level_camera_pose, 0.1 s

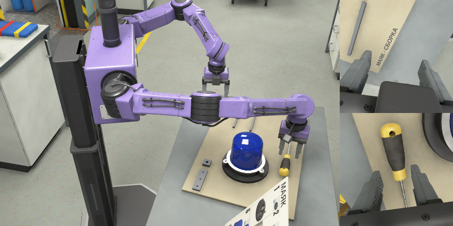R 403 942 970, 0 100 0, -93 0 37, 46. L 161 885 1256, 0 100 0, -100 0 9, 78. Base. Camera 1864, -2 61 79, 100 3 0
R601736492500600500407500537046 L540721564500600500400500509078 B500500500

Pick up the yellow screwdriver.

R601737493500600500407500537046
